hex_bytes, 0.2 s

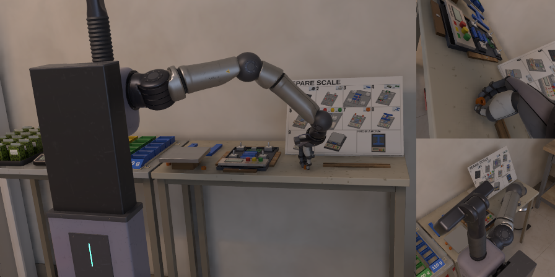R 296 538 1591, 0 100 0, -21 0 98, 12, tips 13 28 104, 20 53 105, 5 53 105, -8 34 53. Base. Camera 550, -2 25 97, 100 8 0

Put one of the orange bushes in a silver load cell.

800800800800800800FFF8008008007F97F07F08008008008008017F0800800800
